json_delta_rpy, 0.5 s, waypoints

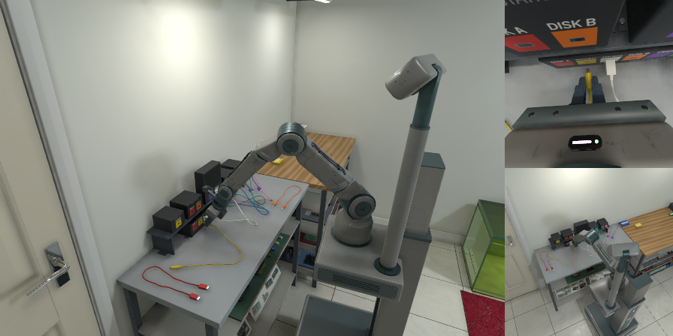R 666 116 47, 49 -3 -87, -7 -100 -1, 10. Base. Camera 65 1116 848, 33 -85 -42, -93 -36 0

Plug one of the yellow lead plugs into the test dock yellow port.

{"arm": {"position": {"x": 4.6, "y": 0.4, "z": 0.7}, "grip": 0.00}, "base": {"forward": 0.2, "left": 0.0, "turn_left": 0.0}}
